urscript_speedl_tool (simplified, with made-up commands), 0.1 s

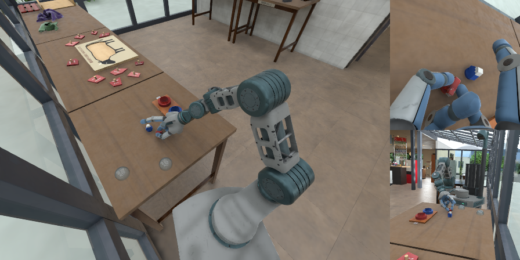R -176 614 466, -75 66 6, 8 0 100, 10, tips 0 -15 158, 93 0 158, 0 14 158, 24 0 98. Base. Camera 651, 0 79 61, 100 0 0

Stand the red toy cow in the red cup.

speedl(in_tool([0.083, 0.000, -0.073, 0.00, 0.00, 0.00]), a=5)
rq_move(255)
set_thumb([0.000, 0.020, -0.004])
set_index([0.000, 0.000, 0.000])
set_middle([0.000, -0.009, -0.003])
set_ring([0.000, 0.000, 0.000])
set_base([0.000, 0.000, 0.00])
